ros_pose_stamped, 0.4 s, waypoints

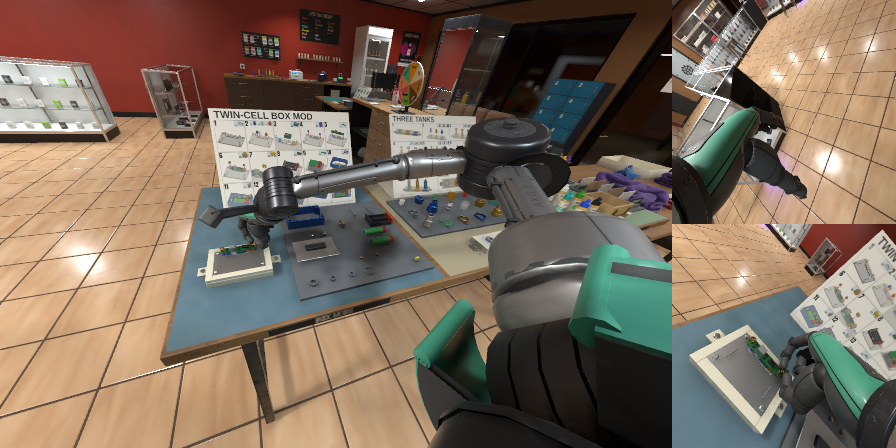R 535 -195 36, 5 1 -100, 100 -4 5, 0, tips 12 38 106, 23 55 108, 6 44 72, -10 41 65, -22 40 58. L 477 359 298, 0 0 -100, -85 -53 0, 96, tips 15 12 123, 21 -106 124, 4 -106 125, -13 -107 122, -28 -104 102. Base. Head -40 30. Camera 130 -59 400, 59 -56 -59, -64 -76 9
right_pose: {position: {x: 0.5347, y: -0.1952, z: 0.0362}, orientation: {x: 0.721, y: 0.692, z: 0.022, w: 0.017}}
right_gripper: {position: 0.0000}
right_thumb: {thumb_x: 0.0116, thumb_y: 0.0383, thumb_z: 0.1060}
right_index: {index_x: 0.0228, index_y: 0.0548, index_z: 0.1084}
right_middle: {middle_x: 0.0061, middle_y: 0.0444, middle_z: 0.0718}
right_ring: {ring_x: -0.0098, ring_y: 0.0408, ring_z: 0.0647}
right_little: {little_x: -0.0217, little_y: 0.0400, little_z: 0.0585}
left_pose: {position: {x: 0.4772, y: 0.3592, z: 0.2976}, orientation: {x: -0.875, y: 0.485, z: -0.001, w: 0.000}}
left_gripper: {position: 0.0960}
left_thumb: {thumb_x: 0.0151, thumb_y: 0.0120, thumb_z: 0.1231}
left_index: {index_x: 0.0211, index_y: -0.1057, index_z: 0.1242}
left_middle: {middle_x: 0.0040, middle_y: -0.1062, middle_z: 0.1253}
left_ring: {ring_x: -0.0125, ring_y: -0.1069, ring_z: 0.1215}
left_little: {little_x: -0.0281, little_y: -0.1044, little_z: 0.1022}
base: {forward: 0.0000, left: 0.0000, turn_left: 0.000}
head: {pan: -0.704, tilt: 0.522}

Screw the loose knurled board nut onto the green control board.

right_pose: {position: {x: 0.5347, y: -0.1944, z: 0.0348}, orientation: {x: 0.721, y: 0.692, z: 0.022, w: 0.017}}
right_thumb: {thumb_x: 0.0186, thumb_y: 0.0413, thumb_z: 0.1040}
right_index: {index_x: 0.0200, index_y: 0.0512, index_z: 0.1055}
right_middle: {middle_x: 0.0061, middle_y: 0.0444, middle_z: 0.0710}
right_ring: {ring_x: -0.0098, ring_y: 0.0408, ring_z: 0.0642}
right_little: {little_x: -0.0214, little_y: 0.0400, little_z: 0.0576}
left_pose: {position: {x: 0.4776, y: 0.3601, z: 0.2974}, orientation: {x: -0.875, y: 0.484, z: -0.001, w: 0.000}}
head: {pan: -0.694, tilt: 0.525}
